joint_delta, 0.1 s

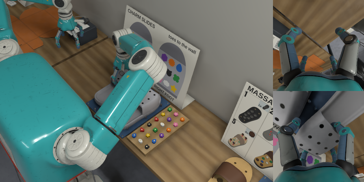R joints 118 17 -100 79 -59 69 162, 431 54 90, 0 0 -100, -5 100 0, 112, tips 0 -63 123, 48 0 125, 0 63 123, -48 0 125. L joints 104 97 -87 128 -69 86 -36, 346 351 157, -1 0 -100, 6 -100 0, 109, tips 0 61 123, 61 0 123, 0 -61 123, -61 0 123. Torso joints 357. Base. Camera -151 -773 1075, 42 54 -73, 78 -62 -1

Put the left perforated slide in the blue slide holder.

R492500493509493488504501t500500500i498500500m500500500r502500500 L500500500500500500500499t500500500i500500500m500500500r500500500 B500500500
